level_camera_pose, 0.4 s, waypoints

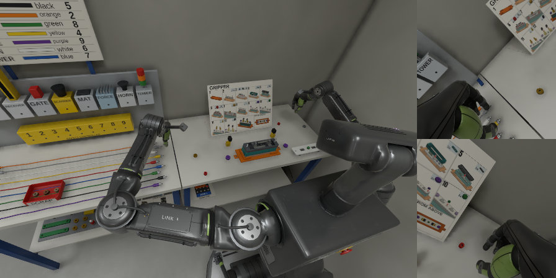R 557 644 889, 1 100 -2, -13 2 99, 10, tips 15 29 125, 15 65 125, 6 43 74, -10 40 66, -21 39 60. L -149 639 584, 0 100 0, 3 0 -100, 14, tips 15 -26 125, 15 -68 125, 7 -43 74, -10 -40 66, -21 -39 59. Base. Camera 815, 5 72 69, 100 -7 0
R639661472501600498487502599010t500500500i500500500m500500500r500500500l500500500 L463660396500600500503500400014t500500500i500500500m500500500r500500500l500500500 B500500500

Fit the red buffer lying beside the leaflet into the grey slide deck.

R633677485501600499488501599009t499500500l500500499 Lt500501500r500499499 B499501501
